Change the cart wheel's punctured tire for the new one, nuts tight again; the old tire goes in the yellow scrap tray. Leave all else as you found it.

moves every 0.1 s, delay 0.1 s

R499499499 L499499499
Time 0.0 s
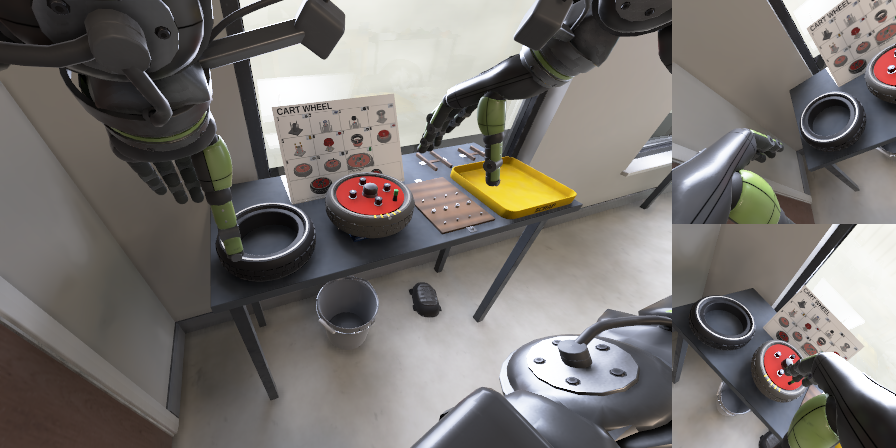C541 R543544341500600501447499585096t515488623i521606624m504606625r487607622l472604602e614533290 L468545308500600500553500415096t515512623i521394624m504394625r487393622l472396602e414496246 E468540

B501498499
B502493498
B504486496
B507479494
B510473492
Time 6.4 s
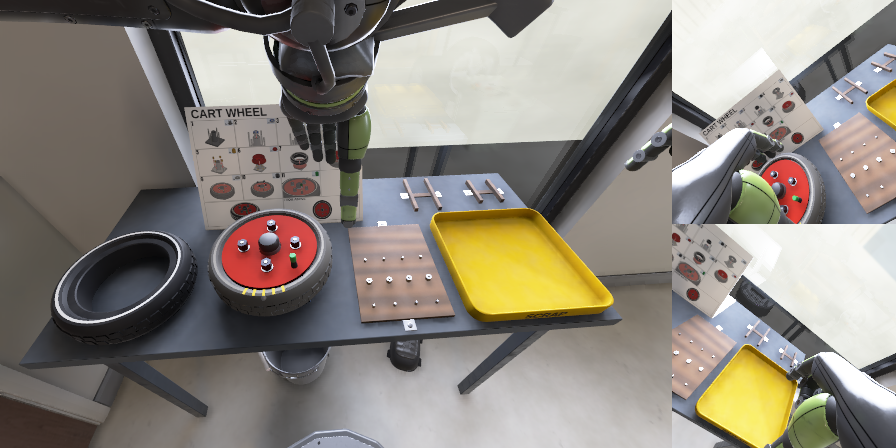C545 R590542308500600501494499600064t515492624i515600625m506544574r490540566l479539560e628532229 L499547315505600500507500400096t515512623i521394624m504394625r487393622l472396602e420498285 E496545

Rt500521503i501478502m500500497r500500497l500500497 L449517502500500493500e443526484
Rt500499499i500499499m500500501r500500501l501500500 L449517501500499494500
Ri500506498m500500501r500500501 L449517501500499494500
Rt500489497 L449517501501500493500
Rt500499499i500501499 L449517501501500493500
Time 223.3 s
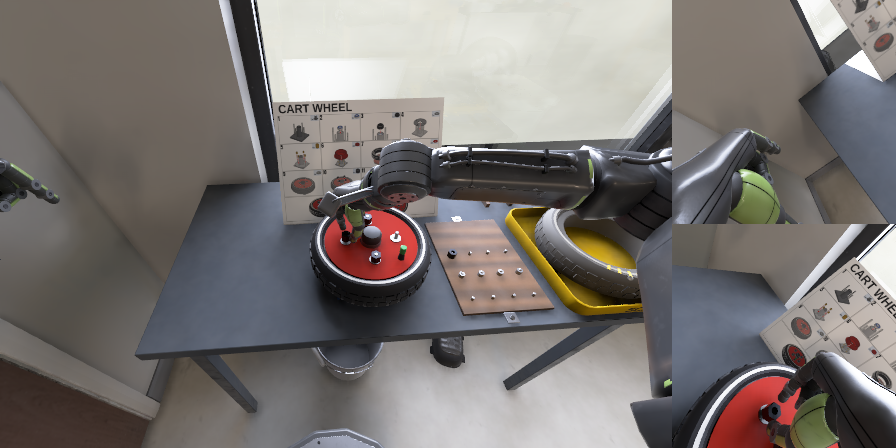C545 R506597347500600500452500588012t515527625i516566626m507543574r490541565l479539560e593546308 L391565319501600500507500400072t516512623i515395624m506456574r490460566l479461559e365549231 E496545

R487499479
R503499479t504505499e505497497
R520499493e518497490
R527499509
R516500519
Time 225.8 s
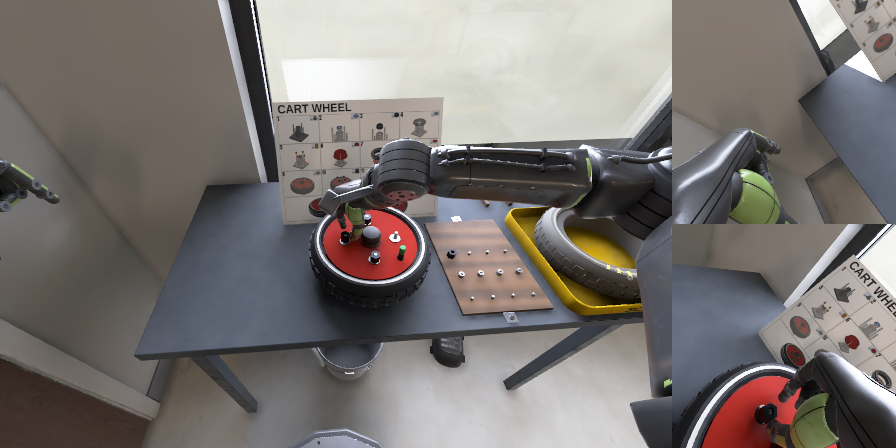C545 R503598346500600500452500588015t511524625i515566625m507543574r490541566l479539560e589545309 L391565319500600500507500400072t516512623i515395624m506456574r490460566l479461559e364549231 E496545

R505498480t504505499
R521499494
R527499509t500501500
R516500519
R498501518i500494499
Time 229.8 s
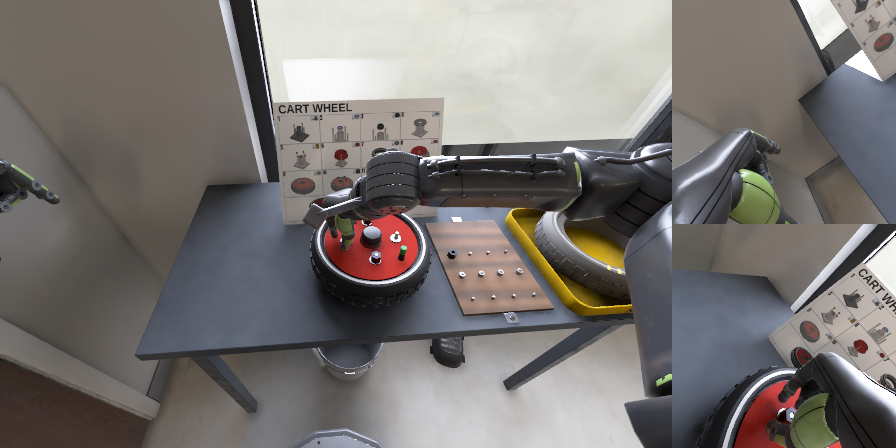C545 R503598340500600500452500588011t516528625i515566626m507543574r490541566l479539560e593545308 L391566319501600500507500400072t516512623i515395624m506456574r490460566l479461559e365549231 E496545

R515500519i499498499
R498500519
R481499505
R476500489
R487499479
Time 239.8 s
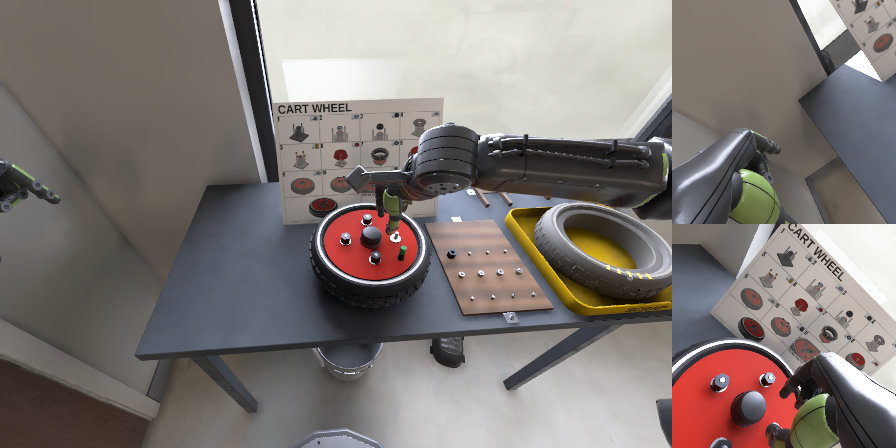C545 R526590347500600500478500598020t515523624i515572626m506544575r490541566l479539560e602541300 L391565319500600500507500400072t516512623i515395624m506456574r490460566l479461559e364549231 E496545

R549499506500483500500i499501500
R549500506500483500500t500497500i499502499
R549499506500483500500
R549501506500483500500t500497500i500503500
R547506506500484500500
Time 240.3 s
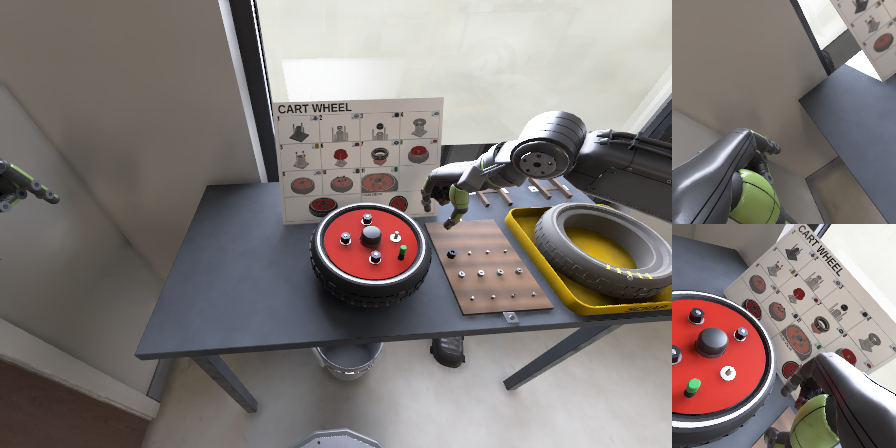C545 R553590350500600500449500586024t515520624i515575625m506544575r490541566l479539560e621546280 L391565319501600500507500400072t516512623i515395624m506456574r490460566l479461559e364550231 E496545

R542515506500486500500t500498500
R530529504500489499500
R517539502501493499500e502508495
R507540500e501507499
R502534499i500499500e499506502
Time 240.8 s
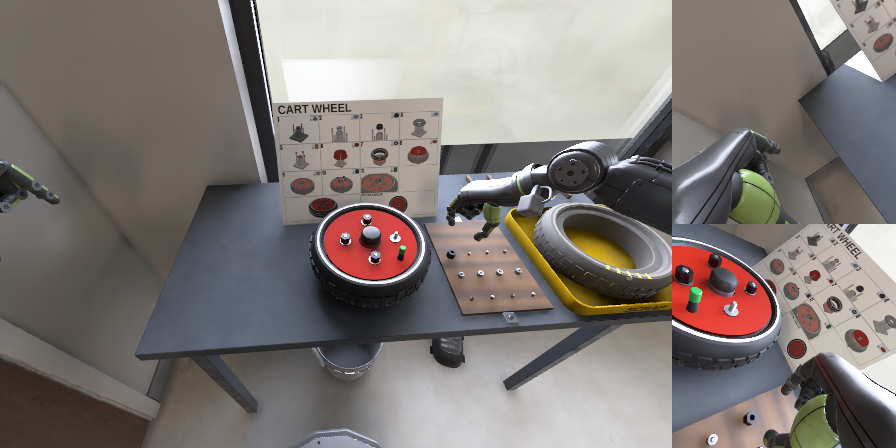C545 R569605353500600501433500574028t514518624i515577626m506544575r490541566l479539560e625552272 L391566319500600500507500400072t516512623i515395624m506456574r490460566l479461559e364550231 E496545

R500526499
R499516499
R500508499500500500500
hold
hold
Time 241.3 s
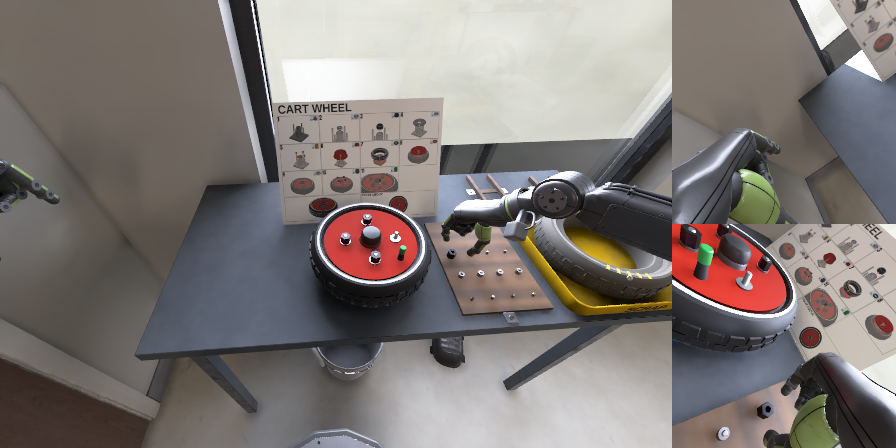C545 R570615353501600501433500574027t514517624i515576626m506544575r490541566l479539560e625554273 L391565319500600500507500400072t516512623i515395624m506456574r490460566l479461559e364550231 E496545

hold
hold
hold
R498499500
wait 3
R500501499t501501500i501497499
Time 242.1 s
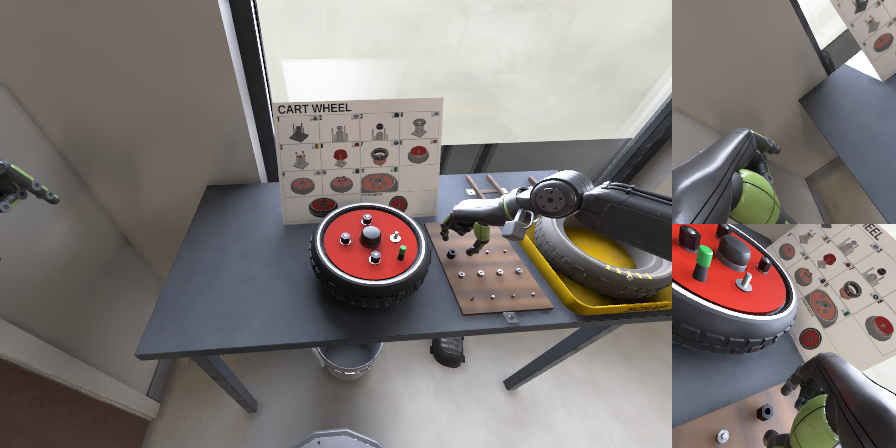C545 R569615353501600501433500574027t514517624i515576626m506544575r490541566l479539560e625554273 L391565319500600500507500400072t516512623i515395624m506456574r490460566l479461559e364550231 E496545

R499504498500499500500t501506500i501493499m500500498r500500499l500500499
R498506498t500504500i500495500m499500500r500499500
R499506498499499501500t500504500i499496500m500500501
R499507498t500503500i500497500m500500501
R499508499t500503500i500495500
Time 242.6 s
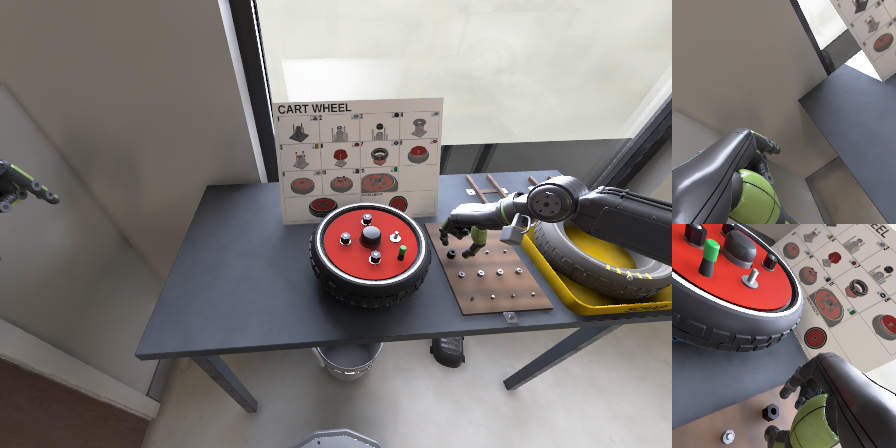C545 R568618352500600500432500573020t515522624i515570625m506543574r490540566l479539559e625555274 L391565319500600500507500400072t516512623i515395624m506456574r490460566l479461559e364550231 E496545

R500508499t500504500r500501500
R500508499t500504500i500497500l500500501
R500505499500499500500t500504500
Ri500496499m500500499l500501500
Ri500499500m499500500
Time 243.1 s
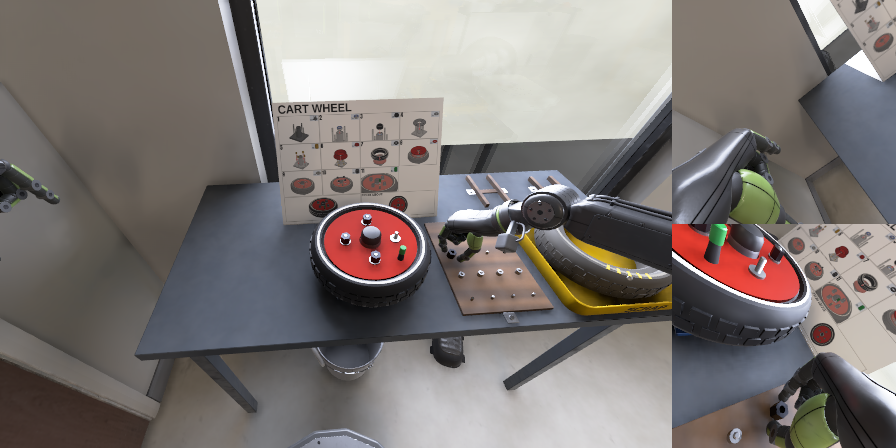C545 R568622352500600500431500573012t515527624i515566625m506543574r490540566l479539560e624556274 L391565319500600500507500400072t516512623i515395624m506456574r490460566l479461559e364550231 E496545

Rt500503499i500497499m500500499r500500499l500500499
Rt500504500i500498500m500500501r500499500l500499500
Ri500497500
Ri500498501
Rt500503500i500497500
Rt500504500i500496500r500501500
Rt500501500i500498500
Rt500504498i501495498m500500499r500501499l501501499
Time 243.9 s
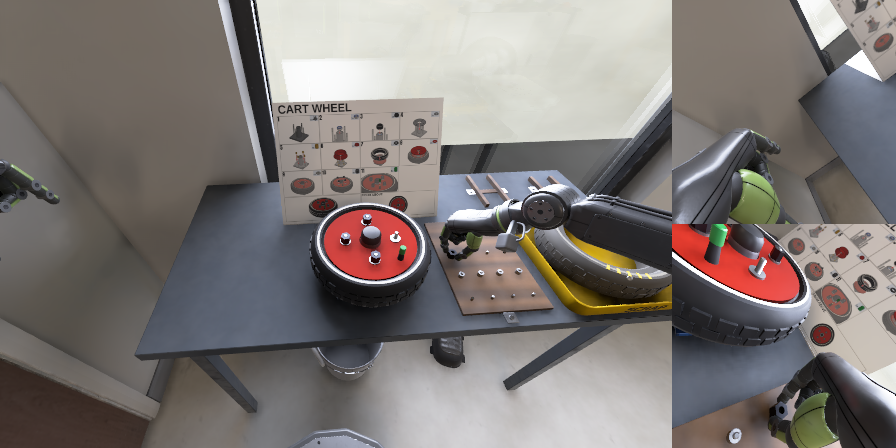C545 R568622352500600500431500573005t515532625i515562626m506543575r490540566l478539559e624556274 L391565319500600500507500400072t516512623i515395624m506456574r490460566l479461559e364550231 E496545

Rt501509497i502490497m500500497r500500497l501501498
Rt501511496i502489496l501501497
Rm500500497r500500497
Rm500500497r500500497l500500498
Rt501510497m500500497r500500497l500500498
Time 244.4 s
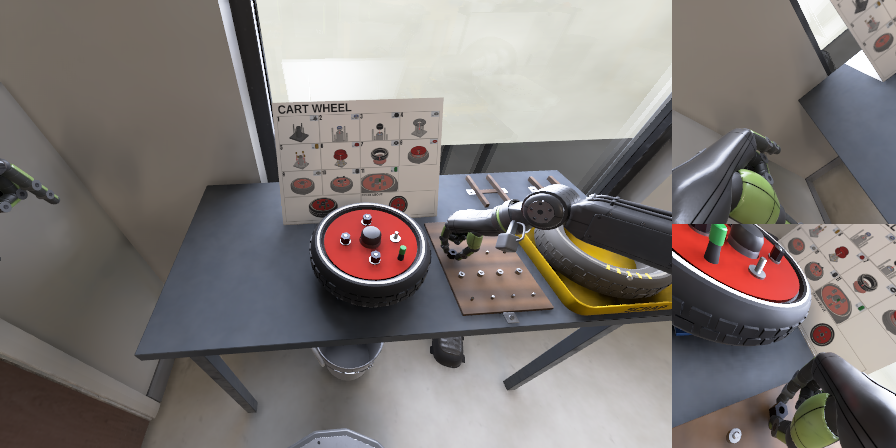C545 R568622352500600500431500573004t515533624i516560625m506544571r490540562l479540556e624556274 L391565319500600500507500400072t516512623i515395624m506456574r490460566l479461559e364550231 E496545

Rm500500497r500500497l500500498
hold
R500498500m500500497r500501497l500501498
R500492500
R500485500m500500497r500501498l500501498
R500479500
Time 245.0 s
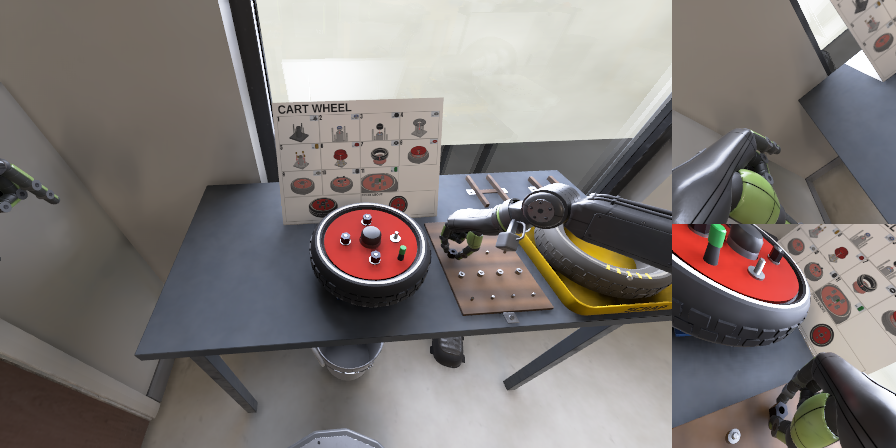C545 R568621352500600500431500573004t515533624i516560625m506544566r490541558l479541553e624556274 L391565319500600500507500400072t516512623i515395624m506456574r490460566l479461559e364550231 E496545

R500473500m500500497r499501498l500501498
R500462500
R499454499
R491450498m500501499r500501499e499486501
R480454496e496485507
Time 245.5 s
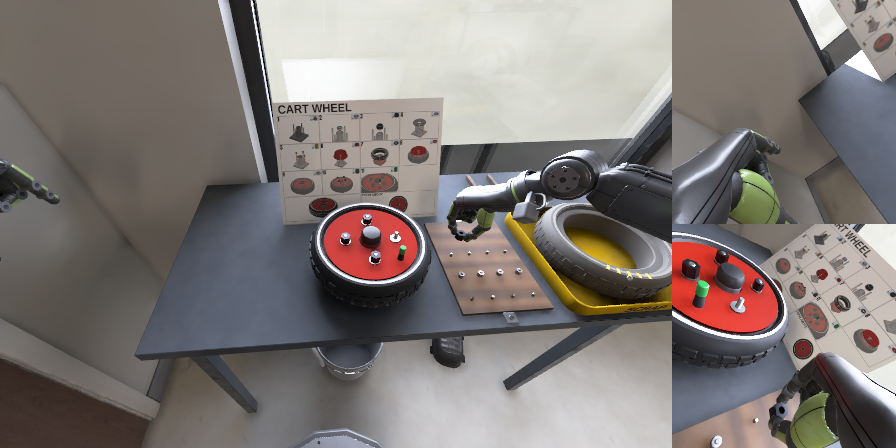C545 R568604352500600500431500573004t515533624i516560625m506544563r490542556l478542551e625552273 L391565319500600500507500400072t516512623i515395624m506456574r490460566l479461559e364550231 E496545

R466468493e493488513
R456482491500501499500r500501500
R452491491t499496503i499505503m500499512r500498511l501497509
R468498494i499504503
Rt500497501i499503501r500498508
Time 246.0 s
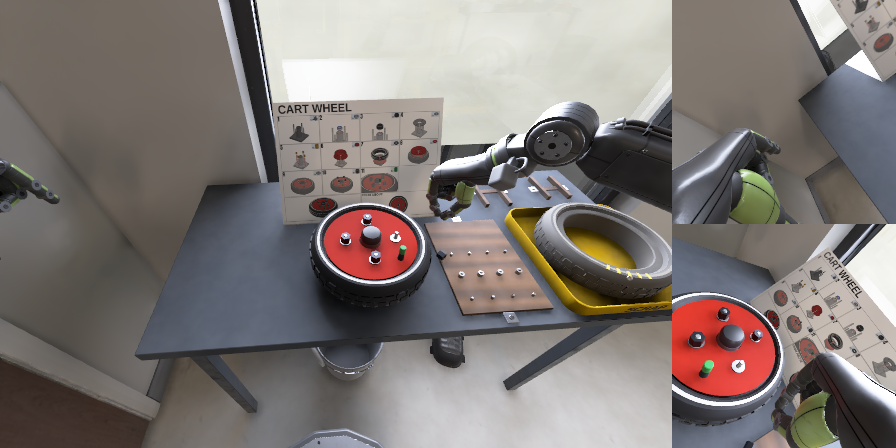C545 R549588349501600500432500573000t516540622i517554623m507544565r490542558l478541552e620546281 L391565319500600500507500400072t516512623i515395624m506456574r490460566l479461559e365549231 E496545

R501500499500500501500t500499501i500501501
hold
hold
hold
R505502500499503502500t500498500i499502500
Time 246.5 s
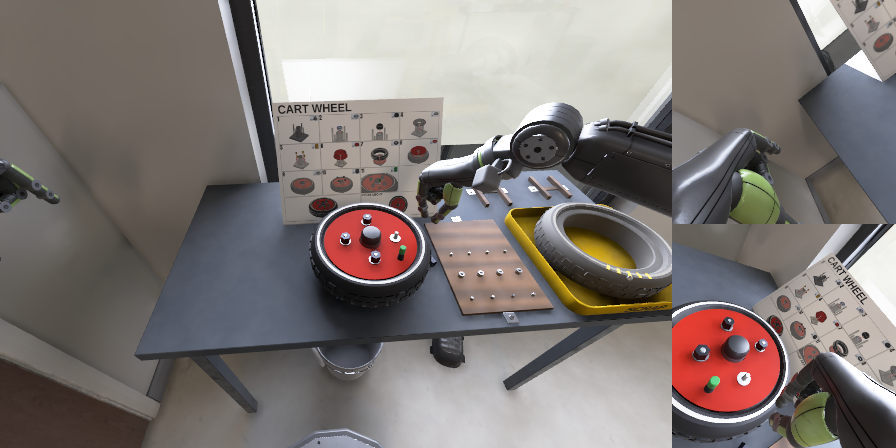C545 R546589349500600500432500573000t515536625i516558626m506544574r490540566l479539559e620546282 L391565319500600500507500400072t516512623i515395624m506456574r490460566l479461559e364549231 E496545

R511506500497507505500t500495500i499504500
R515508500495510506500
R517509501495511507500t500496500i499504500
R517510501495510507500t500496500i499505500
R517513500495510507500
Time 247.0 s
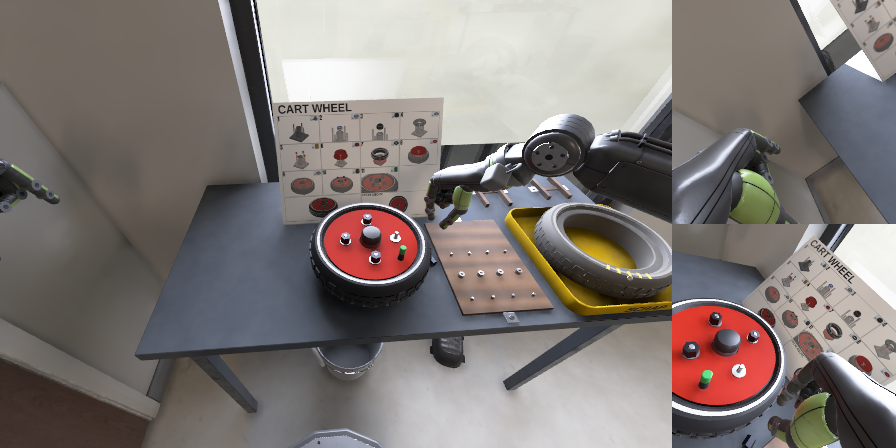C545 R551592349491599495442499582006t515532625i515561626m506544574r490540566l479539559e622548278 L391565319501600500507500400072t516512623i515395624m506456574r490460566l479461559e364550231 E496545

R515520501496511507500t500495500i500505500
R514528501496510506500
R508535500497505504500
R502538499
R500531499
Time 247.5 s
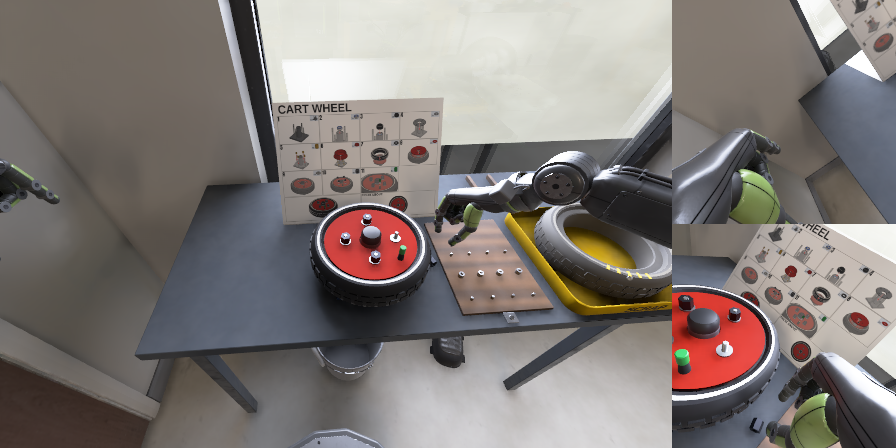C545 R558608349478597489456500590014t515526625i515567626m507544574r490540566l479539559e625554273 L391565319500600500507500400072t516512623i515395624m506456574r490460566l479461559e364550231 E496545

R500520499
R500510499
hold
hold
hold
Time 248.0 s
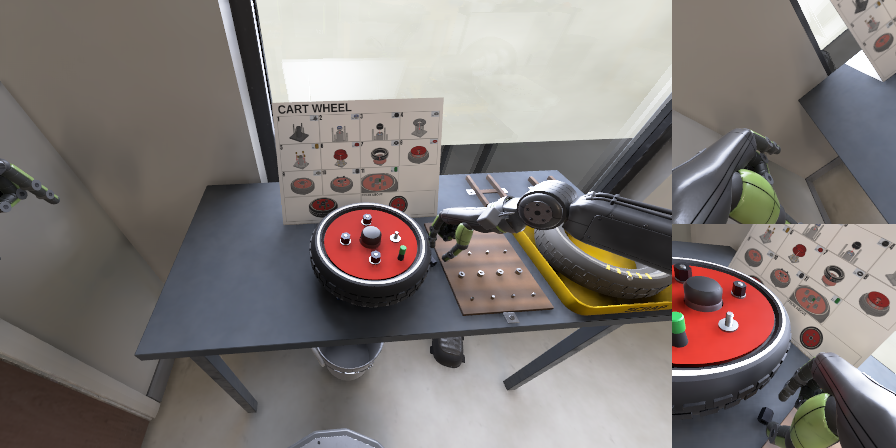C545 R558616349478597489456500590015t515526625i515567626m507544574r490540566l479539559e625556274 L391565319500600500507500400072t516512623i515395624m506456574r490460566l479461559e364550231 E496545

R499507498501501500500
R497515498e499502502
R496516498e498501504
R497512499
R498509498
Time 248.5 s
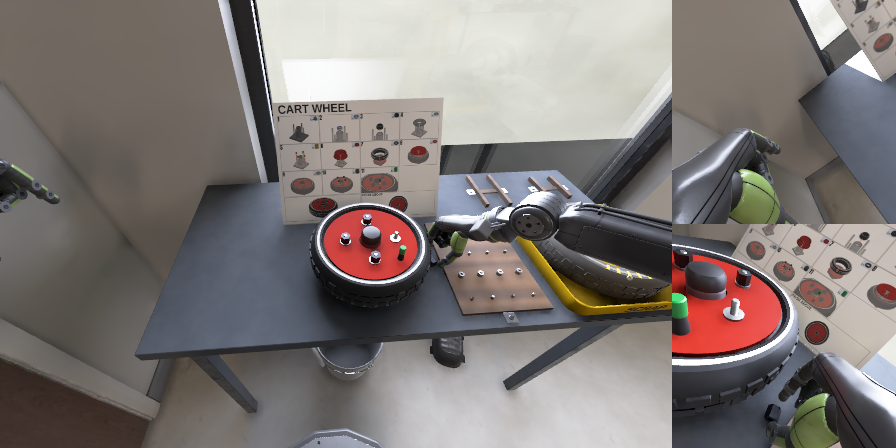C545 R557621349478597490457500590015t515526625i515567626m507544574r490540566l479539559e624556275 L391565319500600500507500400072t516512623i515395624m506456574r490460566l479461559e364550231 E496545

R499507498
hold
hold
Rt500507500i500493500
hold
